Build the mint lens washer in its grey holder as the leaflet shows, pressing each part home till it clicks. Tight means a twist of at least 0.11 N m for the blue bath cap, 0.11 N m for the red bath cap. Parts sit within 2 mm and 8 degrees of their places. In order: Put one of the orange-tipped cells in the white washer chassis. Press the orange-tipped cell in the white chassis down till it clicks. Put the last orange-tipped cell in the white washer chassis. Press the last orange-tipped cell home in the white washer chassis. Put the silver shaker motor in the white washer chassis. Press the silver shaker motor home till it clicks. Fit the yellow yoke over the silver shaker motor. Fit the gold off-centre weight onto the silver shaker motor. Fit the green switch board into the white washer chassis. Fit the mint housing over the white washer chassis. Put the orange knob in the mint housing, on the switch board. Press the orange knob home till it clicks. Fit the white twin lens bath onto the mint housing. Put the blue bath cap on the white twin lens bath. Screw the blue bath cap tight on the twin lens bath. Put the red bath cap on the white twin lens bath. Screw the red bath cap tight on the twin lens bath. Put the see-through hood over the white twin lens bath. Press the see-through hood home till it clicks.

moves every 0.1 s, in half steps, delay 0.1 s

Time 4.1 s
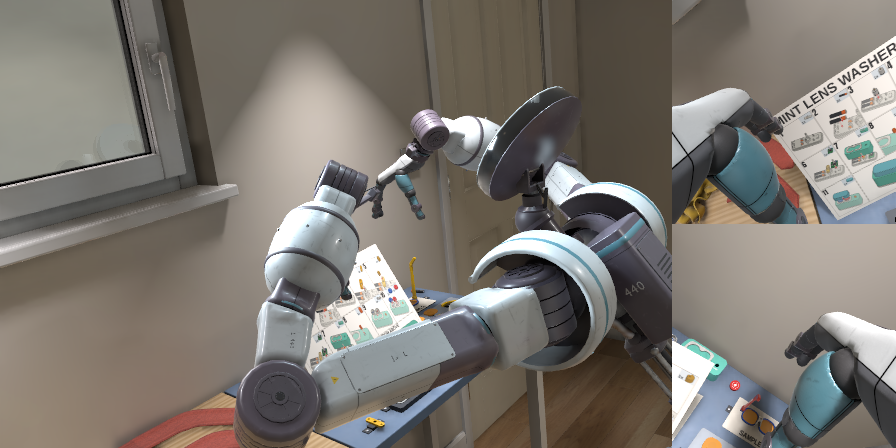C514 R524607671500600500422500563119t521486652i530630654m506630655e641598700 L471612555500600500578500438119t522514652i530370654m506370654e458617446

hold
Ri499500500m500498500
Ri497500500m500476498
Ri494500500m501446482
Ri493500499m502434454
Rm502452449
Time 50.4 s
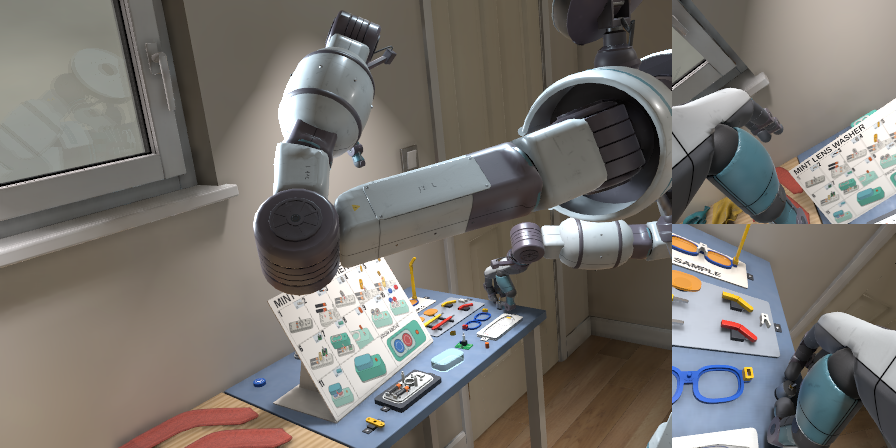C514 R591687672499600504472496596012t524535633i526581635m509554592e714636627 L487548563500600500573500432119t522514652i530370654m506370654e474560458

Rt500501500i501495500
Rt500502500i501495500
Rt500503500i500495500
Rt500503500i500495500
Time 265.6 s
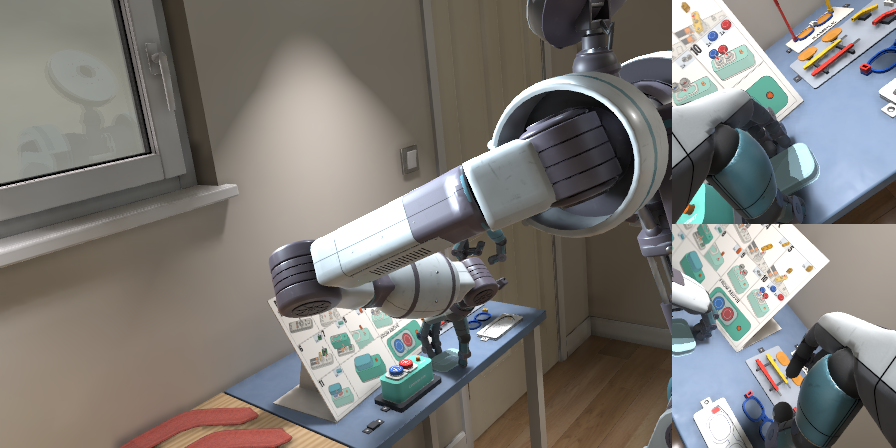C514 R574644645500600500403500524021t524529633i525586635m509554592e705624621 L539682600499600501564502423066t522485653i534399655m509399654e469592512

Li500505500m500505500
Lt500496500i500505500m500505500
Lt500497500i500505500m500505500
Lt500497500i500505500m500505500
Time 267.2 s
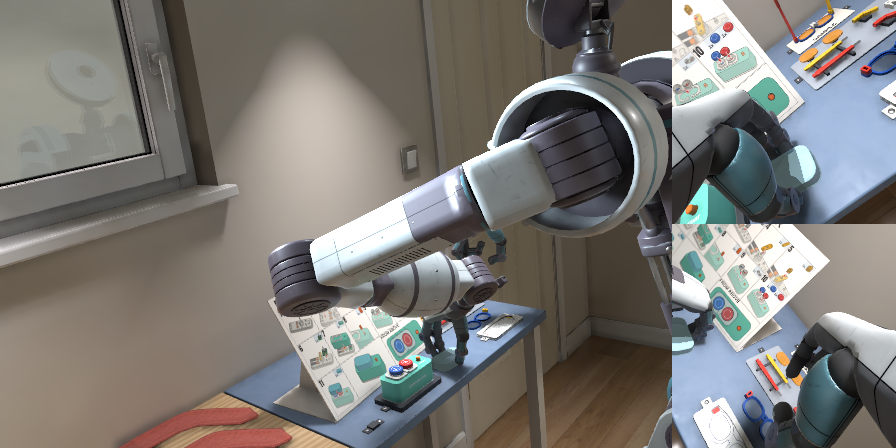C514 R574644644500600500403500524021t524529633i525586635m509554592e705624621 L539680600499600501564502423042t521475653i534413655m509412654e469592512

L483438490e477458484
L462418473e463440459
L440406457e455426429
L427408441498498499500e453422403
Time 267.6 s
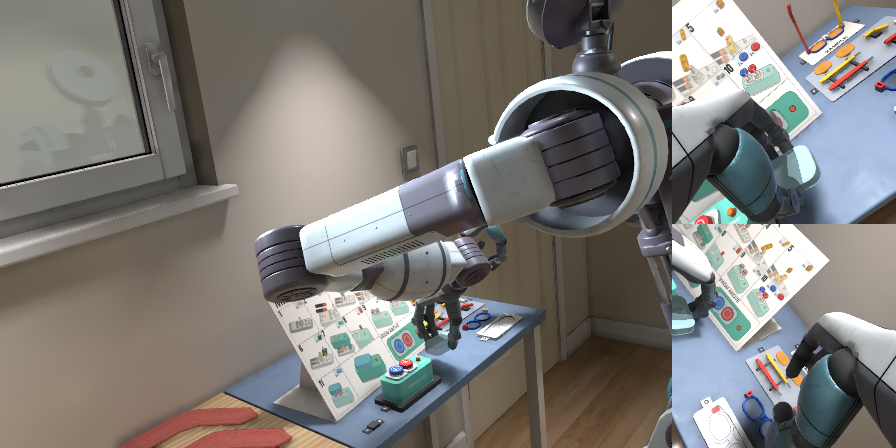C514 R574644645500600500403500524021t524529633i525586635m509554592e706624621 L533666596499600502564502423042t521475653i534413654m509412654e464584508

L421426425498496499500e458430382
L420448409498494499500e468444365
L422478406498490499500e481464364
L429510410498486499500e493486375
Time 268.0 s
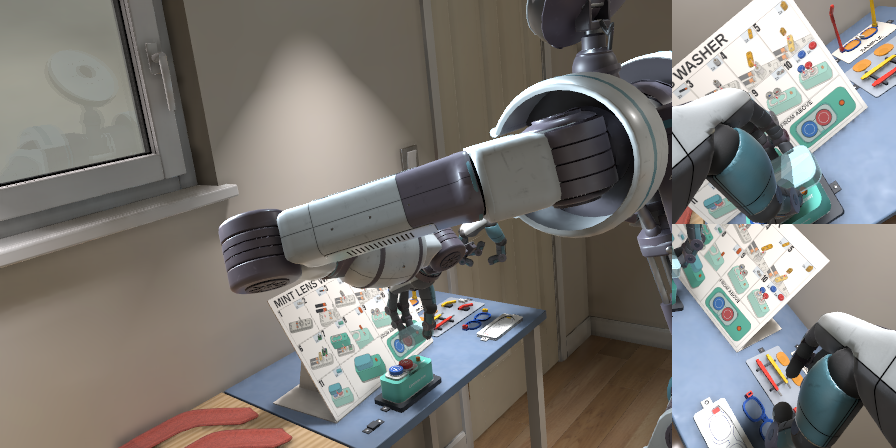C514 R574644644500600500403500524021t524529633i525586635m509554592e706624621 L518653580499600501567501425042t521475653i534413654m509412654e456569485

L444534426500486500500e503504406
L464542450500490500500e507512439
L480532476499494502500
L491518491
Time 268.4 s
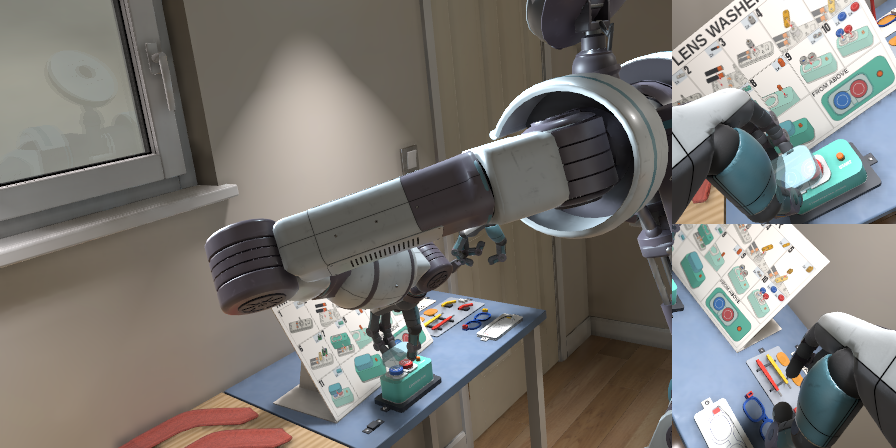C514 R574644644500600500403500524021t524529633i525586635m509554592e706624621 L507659566500600502572501431042t521475653i534413654m509412654e456569464

hold
hold
hold
hold
L502502514500498497500
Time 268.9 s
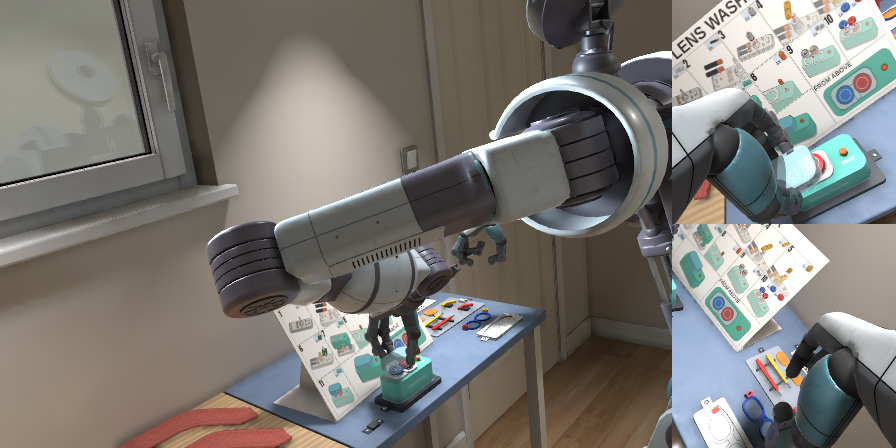C514 R574644644500600500403500524021t524529633i525586635m509554592e705624621 L507660566499600501573501432042t521475653i534413654m509412654e456570463

L503508527
L502514526497498493500
L497518515497498490500
L494518505498498489500t503475495
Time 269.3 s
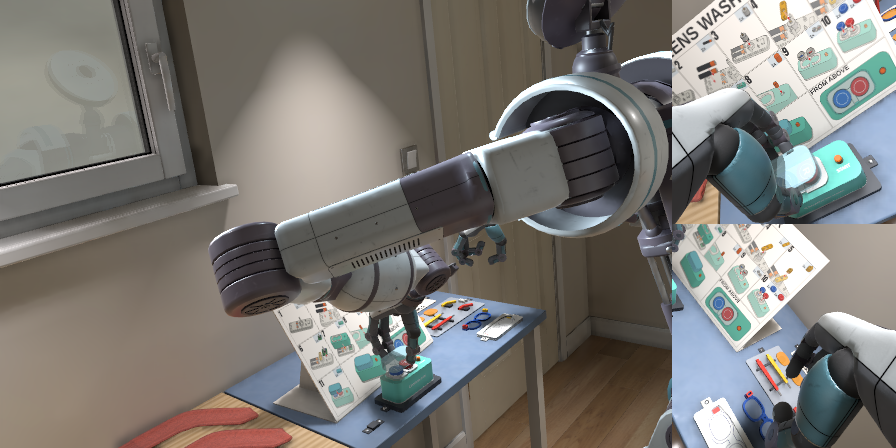C514 R574644644500600500403500524021t524529633i525586635m509554592e705624621 L507661569501600501574500432042t521475653i534413654m509412654e456571467

L493518500497500490500
L498514499
L502508501
L506504502
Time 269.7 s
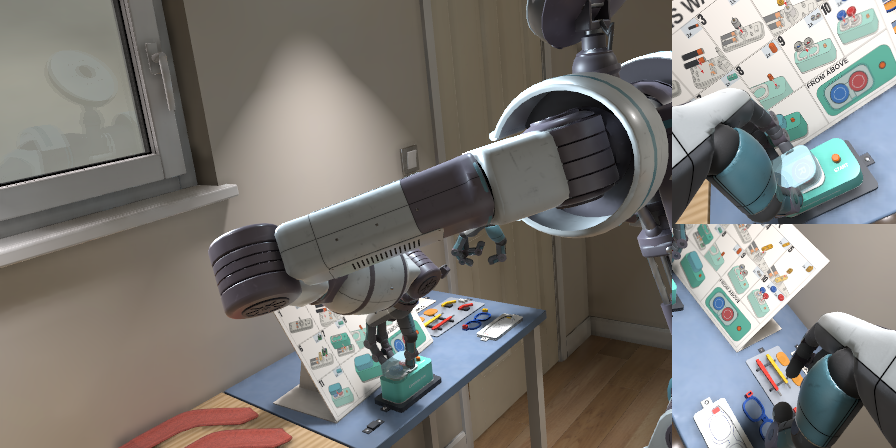C514 R574644644500600500403500524021t524529633i525586635m509554592e705624621 L507665570508600498574493433042t522475653i534413655m509412654e456571466

L507502500e500496507
L507500500502500501500e499498509
L506500499502500504500
L507504497503500507500
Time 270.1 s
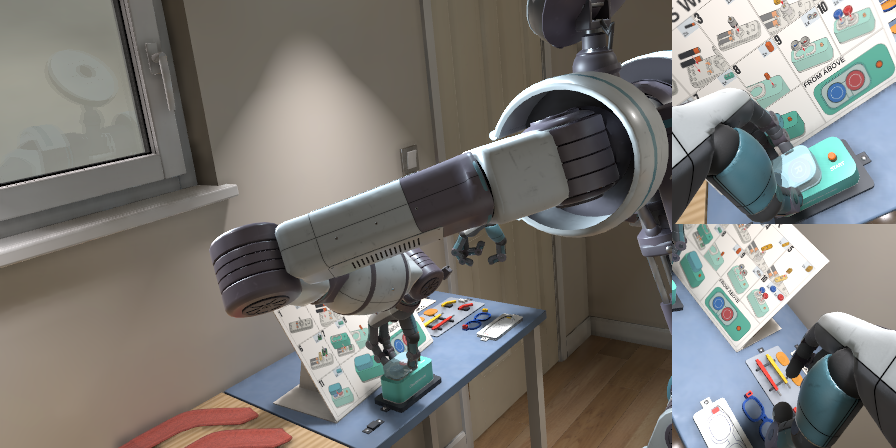C514 R574644645500600500403500524021t524529633i525586635m509554592e705624621 L508665570508600499574493433042t522475653i534413655m509412654e456571467

L506500499503500510500
L504500501501500508500
L502500501501500506500
L500502500
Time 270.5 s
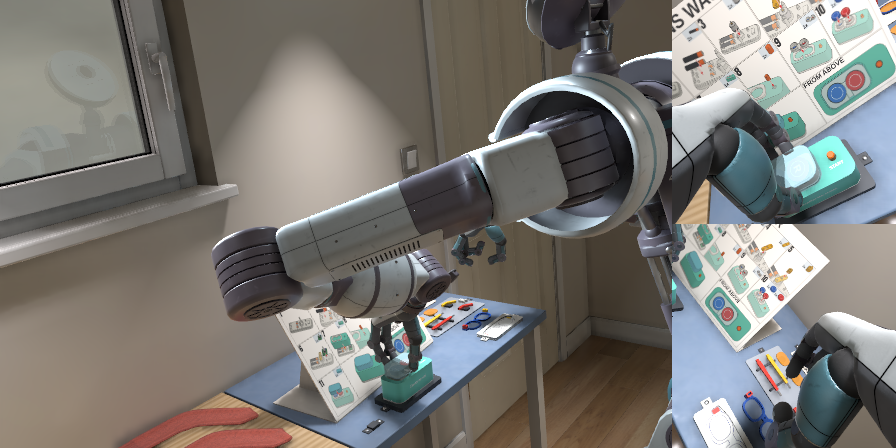C514 R574644644500600500403500524021t524529633i525586635m509554592e705624621 L508666570502600500574498433042t522475653i534412655m508412654e456573469

L498502499502500501500
hold
hold
hold
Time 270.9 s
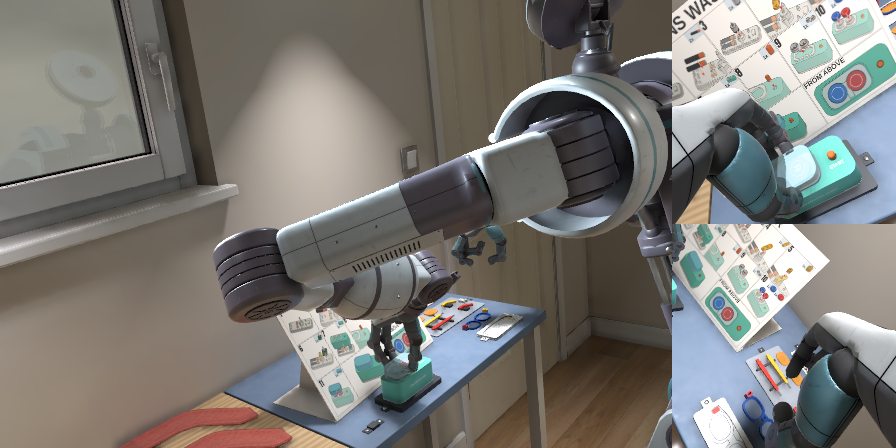C514 R574644644500600500403500524021t524529633i525586635m509554592e705624621 L508666570501600501574500433042t522475653i534412655m509412654e456574469

Lt501488498i499506499m500506499
Lt501500500i500501500m500501500
Lt500501500i500499500m500499500
hold
Lt500499500i500499500m500499500
Lt500501500i500499500m500499500
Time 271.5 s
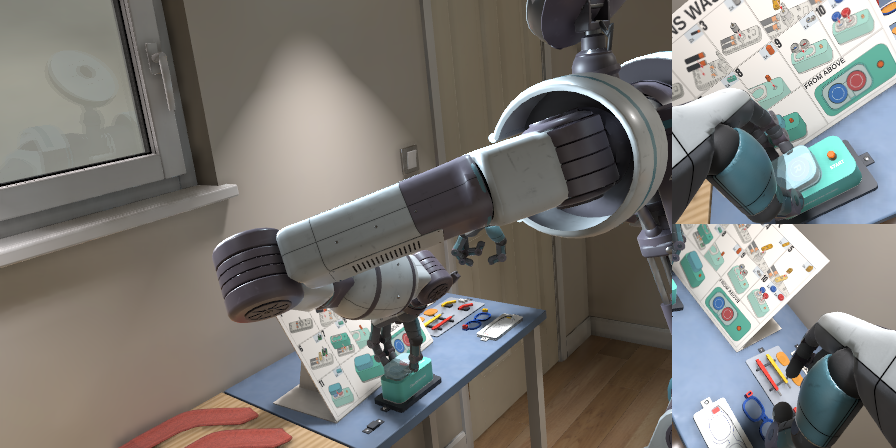C514 R574644644500600500403500524021t524529633i525586635m509554592e705624621 L508666570501600501574500433046t522477653i534411655m509411655e456574469

Lt500504500i500495500m500495500
Lt500508500i500491500m500491500
Lt500506500
Lt500502500
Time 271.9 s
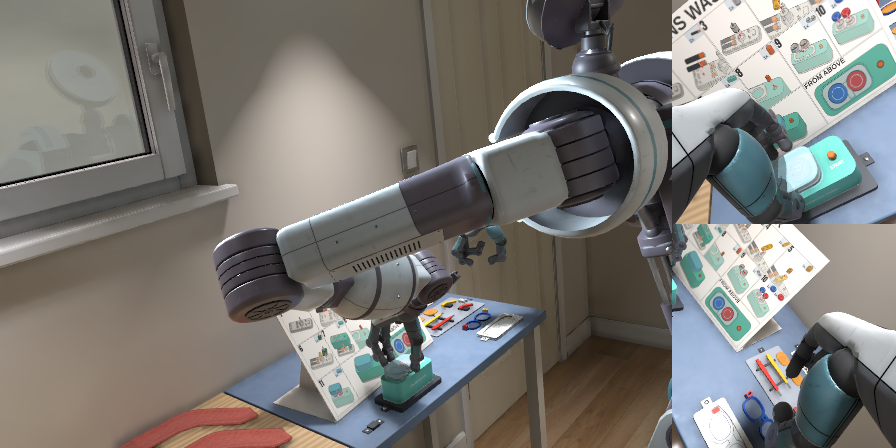C514 R574644644500600500403500524021t524529633i525586635m509554592e705624621 L508666570501600501574500433058t522483653i534404655m509404655e456574469

hold
hold
L500494500
L500484500
L501478498499500502500
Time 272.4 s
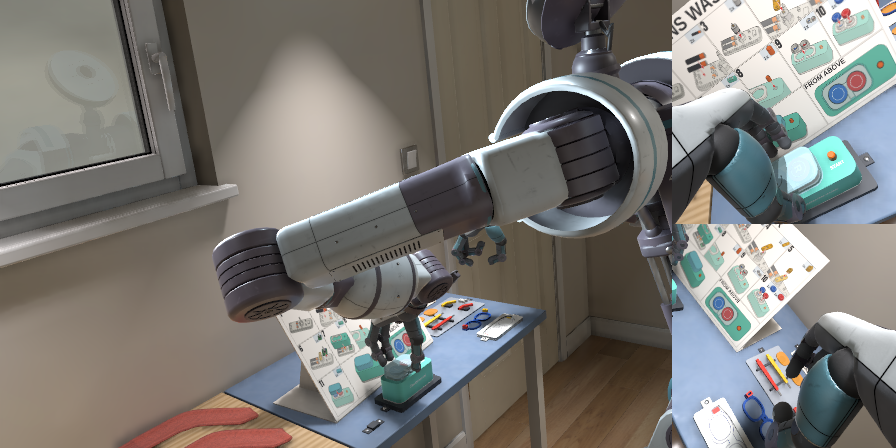C514 R574644644500600500403500524021t524529633i525586635m509554592e705624621 L508665570501600501574500433062t522483653i534402655m509401655e456574469

L502480497
L501488496500500503500
hold
hold
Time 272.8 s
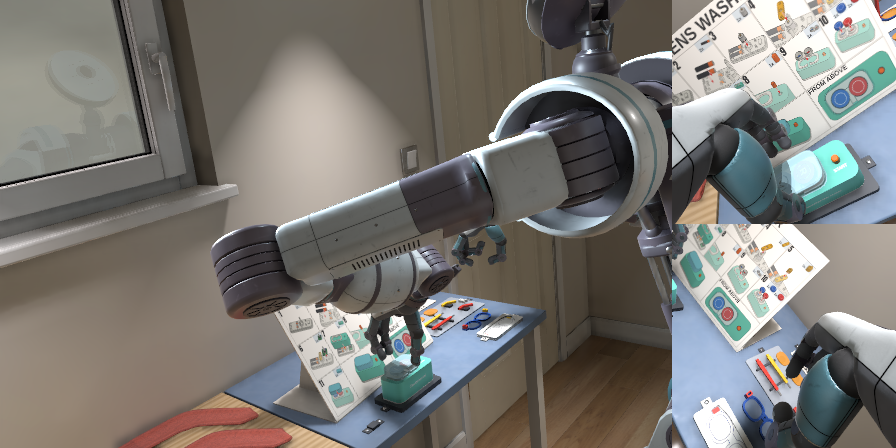C514 R574644644500600500403500524021t524529633i525586635m509554592e705624621 L508662569499600501574501433062t522483653i534402655m509401655e456572468

hold
Lt499495500i500504500m500504500
Lt499491500i500507500m500508500
Lt500489500i500510500m500510500
Lt500489500i500511500m500511500
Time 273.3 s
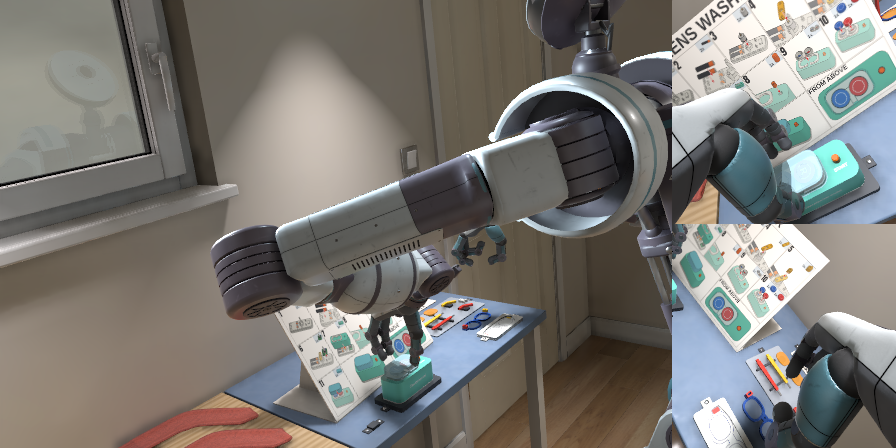C514 R574644644500600500403500524021t524529633i525586635m509554592e705624621 L508662569499600501574501433054t521479653i534405655m509405655e456572468

Lt500489500i500511500m500511500
Lt500497500i500506500m500506500
Lt500497500i500504500m500504500
Lt500498499i500502499m500502499
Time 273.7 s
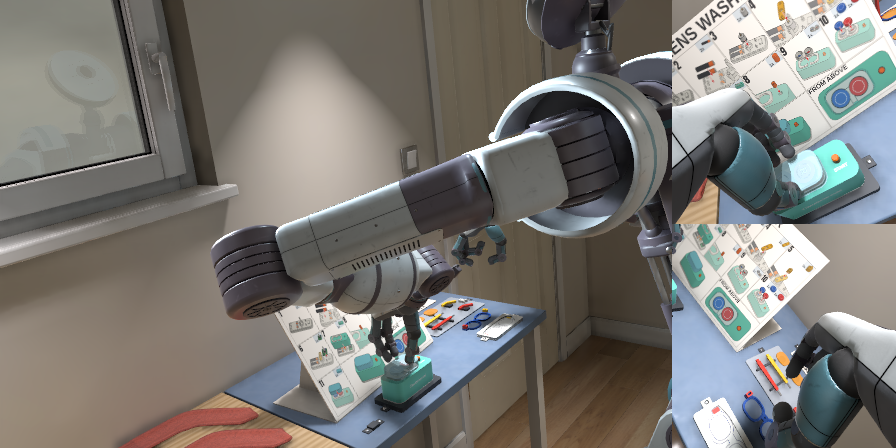C514 R574644644500600500403500524021t524529633i525586635m509554592e705624621 L508662569499600501574501433029t521467654i534418655m509418655e456572468

Lt501490498i499506499m500506498
Lt500498500i500501500m500501500
L500502500t500496499i500502499m500502499
L500508500t499503501i500498501m500497501
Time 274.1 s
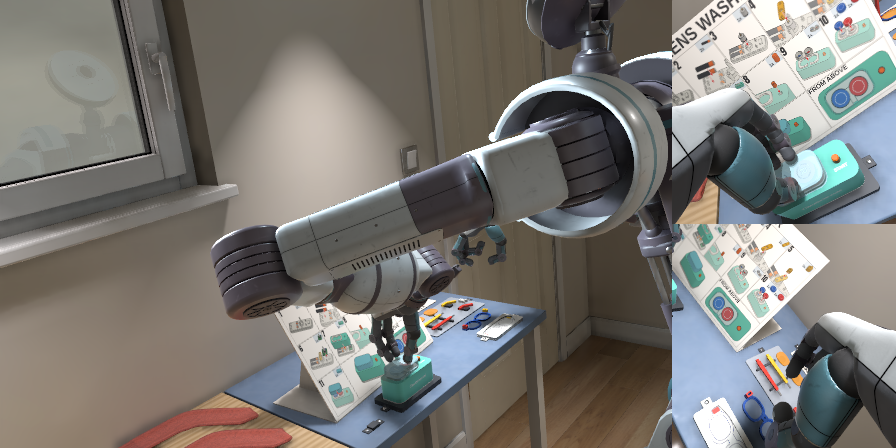C514 R574644644500600500403500524021t524529633i525586635m509554592e705624621 L508662569499600501574501433019t522461652i533422654m509422654e456572468

L500514500e501502508
L500514500i500498501
L500518500
L500524500i501497500
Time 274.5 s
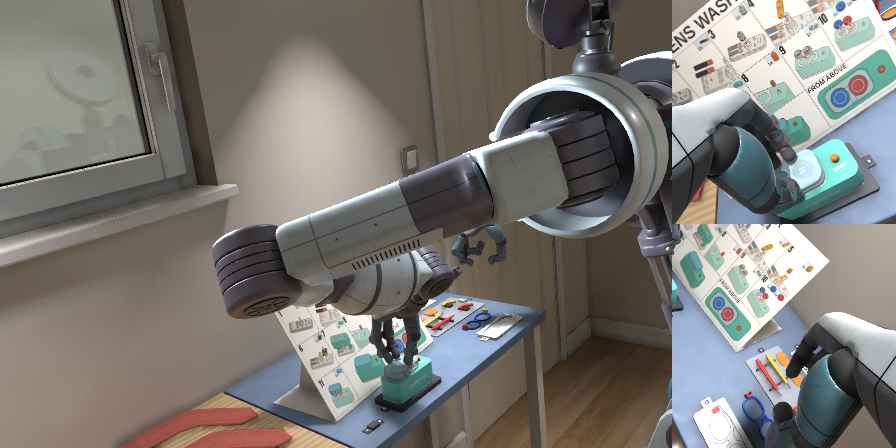C514 R574644644500600500403500524021t524529633i525586635m509554592e705624621 L508663570499600501574502433022t521463653i533422654m509421654e456572469

L501528498m501498501
L501532498i501495501
Lt501500500
L500532500497500498500i501495502m501497502
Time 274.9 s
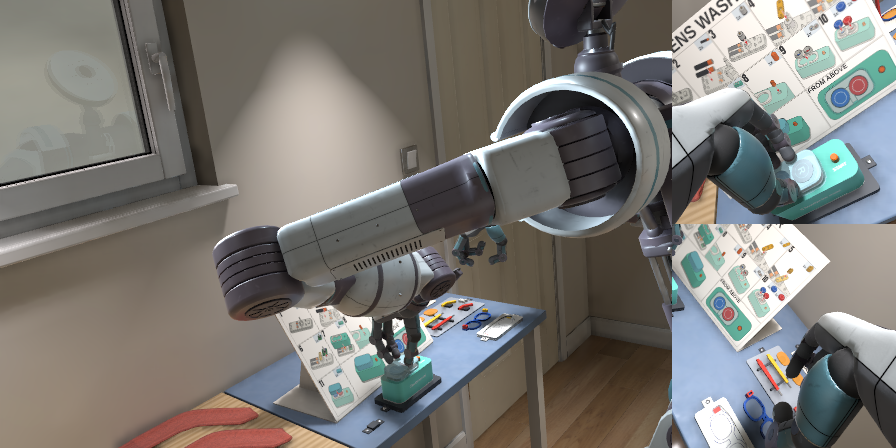C514 R574644644500600500403500524021t524529633i525586635m509554592e705624621 L508663570498600502574503433022t521464653i533422653m509421653e456573468

Li501494502
hold
Li501493502m501496502
L500524500i502492503m500496503
L500510500498500499500m500495503
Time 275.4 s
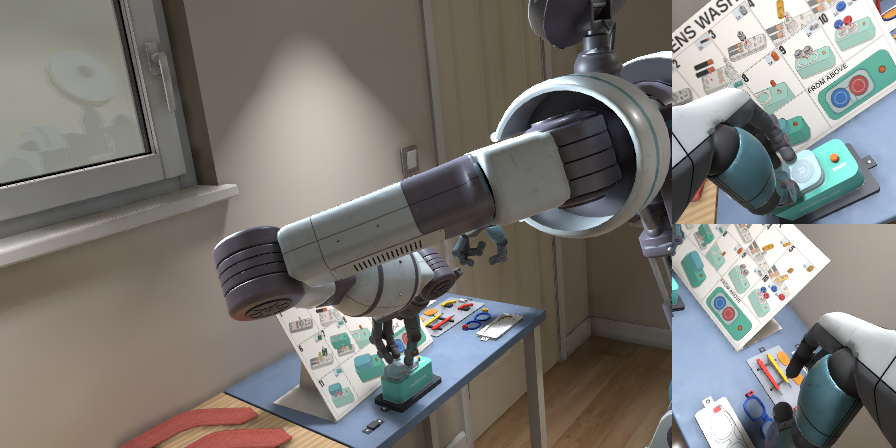C514 R574644644500600500403500524021t524529633i525586635m509554592e705624621 L508663570498600502574503433023t521465653i533422653m509421653e456573469

L499502502t502505500i502487503m500491503
L499502502t501505500i501486502m500490502
L499504502t500504500m500491501
L500504500500500500500t499501500i499502499
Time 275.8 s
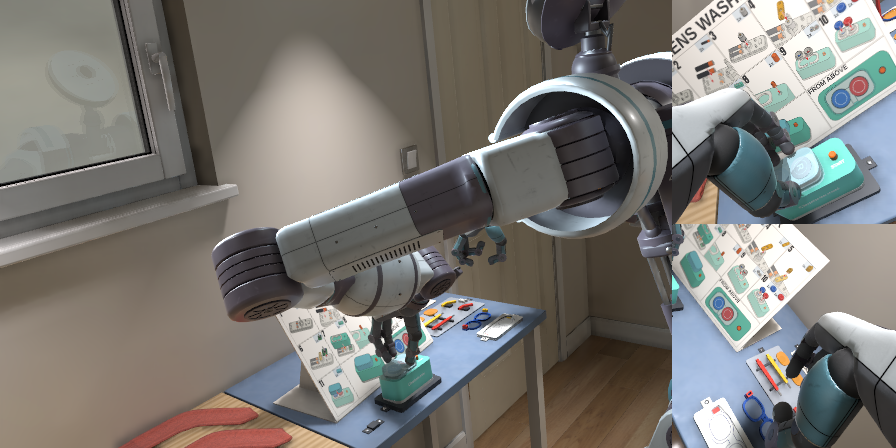C514 R574644645500600500403500524021t524529633i525586635m509554592e705624621 L508663570498600502574503433036t522468653i535409656m509415655e456573469

L500492500i499507498e499488502
L500468500m501498501e496476499
L499434502m500502500e493460495
L500406500i500501500m500505499e493448490
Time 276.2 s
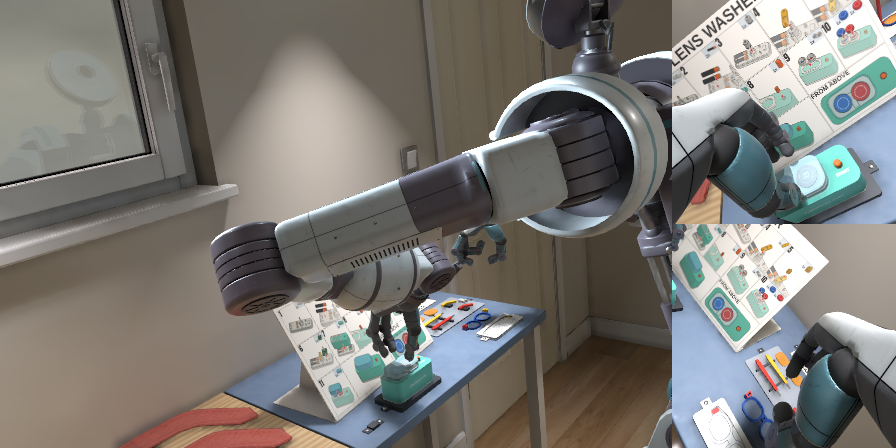C514 R574644645500600500403500524021t524529633i525586635m509554592e705624621 L508658570498600502574503433036t522469653i534415654m509410656e456571469

L500390500t500503500i500497500m500501499e491438489
L500392500e493440490
L500414500t500503500e495452494
L499440502
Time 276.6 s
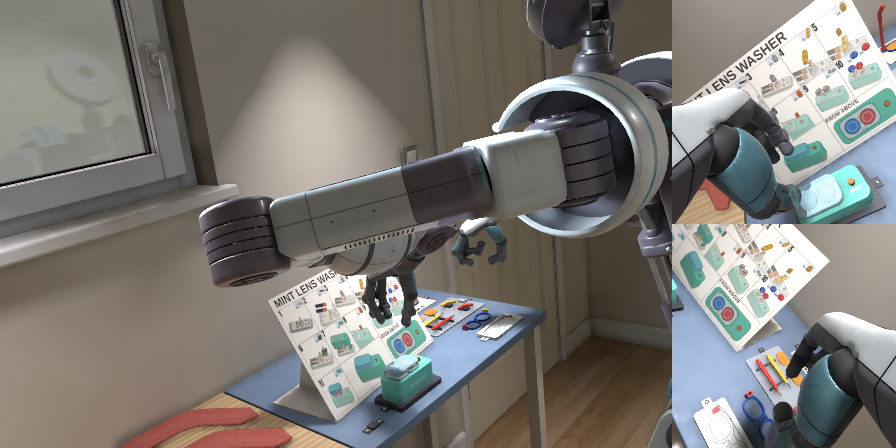C514 R574644644500600500403500524021t524529633i525586635m509554592e705624621 L508637570498600502574503433039t521471653i534413654m509412655e454560466

L500472500
L500490500
hold
hold
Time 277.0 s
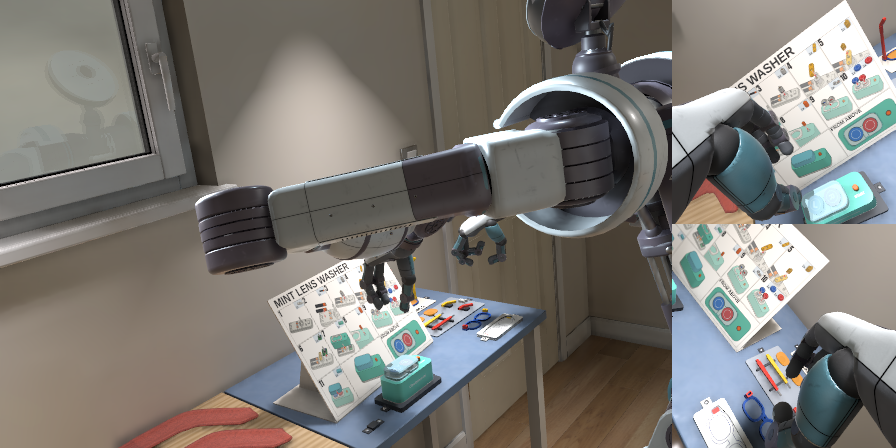C514 R574644644500600500403500524021t524529633i525586635m509554592e705624621 L508631570498600502574503433040t521472653i534412654m509411655e454555466

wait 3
L501504498
hold
L500502500
hold
hold
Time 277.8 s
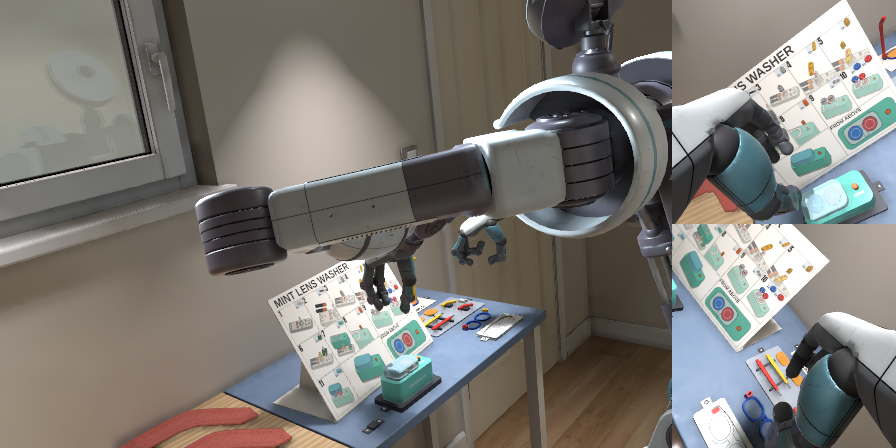C514 R574644644500600500403500524021t524529633i525586635m509554592e705624621 L508631570498600502574503433040t521472653i534412654m509411655e454556466

hold
hold
hold
hold
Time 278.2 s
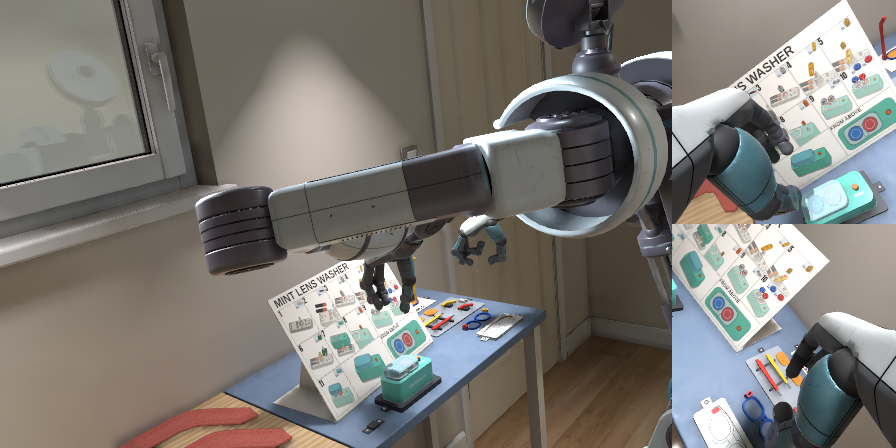C514 R574644644500600500403500524021t524529633i525586635m509554592e705624621 L508631570498600502574503433040t521472653i534412654m509411655e454555466

hold
hold
hold
hold
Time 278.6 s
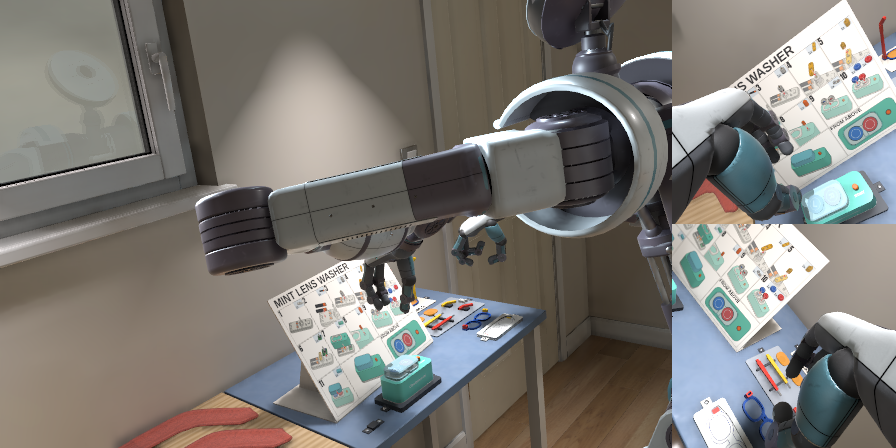C514 R574644644500600500403500524021t524529633i525586635m509554592e705624621 L508631570498600502574503433040t521472653i534412654m509411655e454555466

done
